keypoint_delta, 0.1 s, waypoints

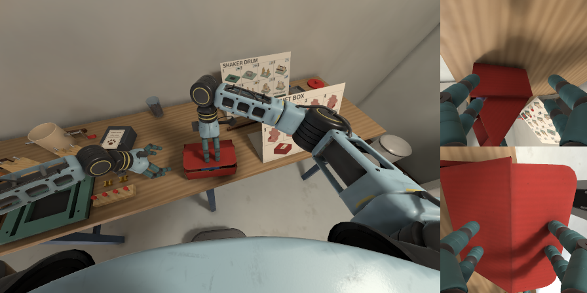R -33 462 300, 3 98 -22, 13 -22 -97, 84, tips 19 -50 131, 19 50 131, -19 51 132, -19 -50 131. L -241 529 283, 43 80 42, -49 -19 85, 83, tips 19 50 131, 19 -50 131, -19 -50 131, -19 50 131. Base. Head -5 56. Camera 652, 0 83 56, 100 0 0

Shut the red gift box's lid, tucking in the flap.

R500501500501498496500500505t500500500i500499500m500500500r500499500 L563503582521550430450512393t500500500i500500500m500500500r500500500 B500501500 E502500
